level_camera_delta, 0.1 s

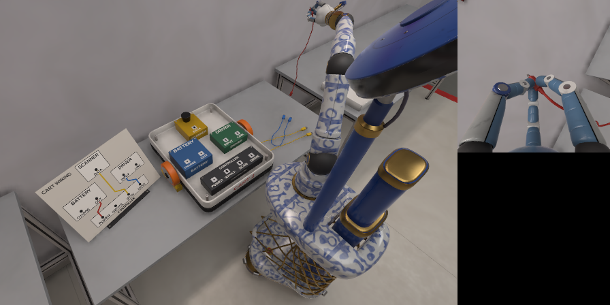R 420 504 1340, -28 17 94, 5 98 -16, 6, tips 0 -7 145, 12 6 146, -12 6 146. Base. Camera 1824, 1 76 64, 100 -1 0

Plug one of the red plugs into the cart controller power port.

R500500500500500500494t500501499i485497493m515497493
